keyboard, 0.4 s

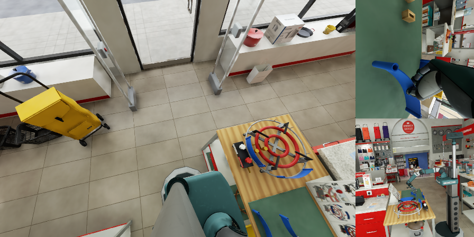R 636 861 -329, -16 76 63, -84 22 -49, 0, tips 15 33 124, 21 44 118, 4 44 115. Base. Head 77 66. Camera 921, 0 91 41, 100 0 0

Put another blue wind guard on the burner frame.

> d33 r39 w63 i8 q21 l11
